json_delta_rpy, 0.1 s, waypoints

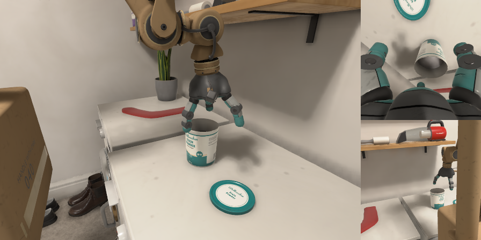R 599 -104 1024, 15 0 -99, -50 86 -7, 130, tips 0 -75 119, 65 38 120, -65 38 120. Camera 310 -513 1218, 40 83 -38, 90 -44 -2

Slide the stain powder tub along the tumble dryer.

{"arm": {"position": {"x": 6.6, "y": 56.0, "z": -10.4}, "rotation": {"roll": 0.2, "pitch": -3.1, "yaw": 0.0}, "thumb": {"thumb_x": 0.0, "thumb_y": 0.1, "thumb_z": 0.0}, "index": {"index_x": -0.2, "index_y": 0.1, "index_z": 0.1}, "middle": {"middle_x": -0.3, "middle_y": 0.4, "middle_z": 0.1}}}
